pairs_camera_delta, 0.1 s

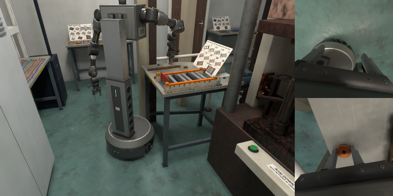R 266 -408 2136, 2 88 48, 27 46 -85, 39. L -561 -9 2099, 2 88 48, 28 -46 84, 110. Base. Camera 1549, -2 -88 -48

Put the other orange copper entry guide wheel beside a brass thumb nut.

R: position x=+0 y=-8 z=-5 rotation rx=+0.1 ry=+0.0 rz=+0.0 grip=-8 | base forward=+0 left=+0 turn_left=+0.0
